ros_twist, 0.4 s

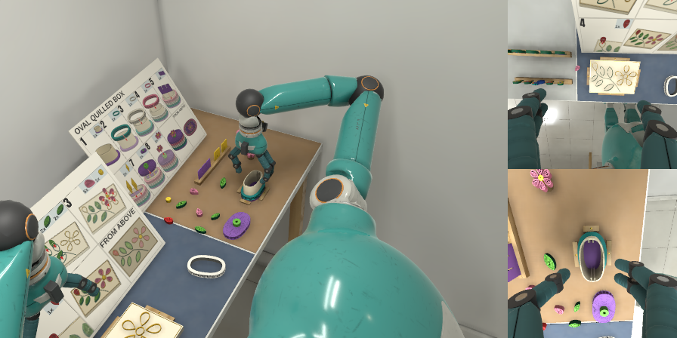R 385 -368 79, 1 -1 -100, -100 -1 -1, 64, tips 0 -41 145, 12 40 146, -12 40 146. L 400 277 261, 0 0 -100, 0 -100 0, 126, tips 0 75 145, 12 -74 147, -12 -74 147. Base. Camera -52 467 915, 34 -67 -66, -89 -45 -1

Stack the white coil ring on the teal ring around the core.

right_twist: {linear: {x: -0.011, y: 0.216, z: 0.024}, angular: {x: -0.01, y: 0.00, z: 0.22}}
right_gripper: {position: 0.104}
right_thumb: {thumb_x: 0.000, thumb_y: -0.052, thumb_z: 0.000}
right_index: {index_x: 0.000, index_y: 0.054, index_z: 0.000}
right_middle: {middle_x: 0.000, middle_y: 0.054, middle_z: 0.000}
left_twist: {linear: {x: 0.000, y: 0.000, z: 0.000}, angular: {x: 0.00, y: 0.00, z: 0.00}}
left_gripper: {position: 0.126}
left_thumb: {thumb_x: 0.000, thumb_y: 0.000, thumb_z: 0.000}
left_index: {index_x: 0.000, index_y: 0.000, index_z: 0.000}
left_middle: {middle_x: 0.000, middle_y: 0.000, middle_z: 0.000}
cmd_vel: {linear: {x: 0.000, y: 0.000}, angular: {z: 0.000}}
